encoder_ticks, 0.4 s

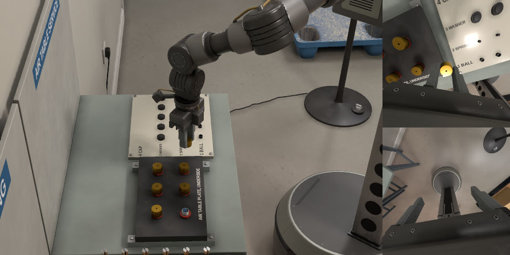R joints 122 10 -84 137 -73 29 -137, 310 -66 1236, 0 0 -100, 0 -100 0, 110. L joints 65 92 -95 88 -60 2 92, 279 692 944, 0 0 -100, 10 -99 0, 28. Torso joints 869. Camera -546 1775 2088, 47 -62 -63, -80 -60 1
3438,2161,1089,3604,1222,2380,490,110,2784,3100,966,3047,1370,2075,3091,28,869

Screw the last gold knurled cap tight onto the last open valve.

3438,2162,1089,3603,1222,2380,489,110,2854,3131,845,2878,1399,2176,3267,19,869
